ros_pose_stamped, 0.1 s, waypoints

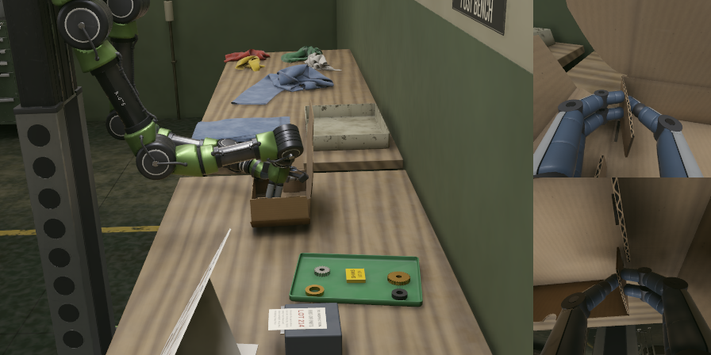R 493 -88 58, -27 0 -96, 0 -100 0, 0, tips 0 -10 145, 12 7 138, -12 8 137. L 575 148 62, 95 11 -30, 11 -99 -2, 0, tips 0 10 145, 12 -5 138, -12 -3 136. Base. Camera 572 -1882 819, -4 94 -35, 100 3 -5
right_pose: {position: {x: 0.4933, y: -0.0880, z: 0.0585}, orientation: {x: -0.991, y: 0.001, z: 0.136, w: 0.001}}
right_gripper: {position: 0.0000}
right_thumb: {thumb_x: 0.0000, thumb_y: -0.0096, thumb_z: 0.1448}
right_index: {index_x: 0.0115, index_y: 0.0068, index_z: 0.1382}
right_middle: {middle_x: -0.0115, middle_y: 0.0084, middle_z: 0.1366}
left_pose: {position: {x: 0.5745, y: 0.1483, z: 0.0616}, orientation: {x: -0.806, y: -0.040, z: -0.589, w: 0.040}}
left_gripper: {position: 0.0000}
left_thumb: {thumb_x: 0.0000, thumb_y: 0.0095, thumb_z: 0.1452}
left_index: {index_x: 0.0115, index_y: -0.0047, index_z: 0.1375}
left_middle: {middle_x: -0.0115, middle_y: -0.0034, middle_z: 0.1358}
base: {forward: 0.0000, left: 0.0000, turn_left: 0.000}

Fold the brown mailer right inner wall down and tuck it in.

right_pose: {position: {x: 0.4895, y: -0.0865, z: 0.0671}, orientation: {x: -0.995, y: 0.001, z: 0.103, w: 0.000}}
right_gripper: {position: 0.0051}
right_thumb: {thumb_x: 0.0000, thumb_y: -0.0120, thumb_z: 0.1468}
right_index: {index_x: 0.0115, index_y: 0.0112, index_z: 0.1382}
right_middle: {middle_x: -0.0115, middle_y: 0.0119, middle_z: 0.1365}
left_pose: {position: {x: 0.5725, y: 0.1491, z: 0.0492}, orientation: {x: -0.801, y: -0.048, z: -0.595, w: 0.035}}
left_thumb: {thumb_x: 0.0000, thumb_y: -0.0079, thumb_z: 0.1368}
left_index: {index_x: 0.0115, index_y: 0.0060, index_z: 0.1312}
left_middle: {middle_x: -0.0115, middle_y: 0.0058, middle_z: 0.1313}
base: {forward: 0.0004, left: 0.0007, turn_left: -0.001}
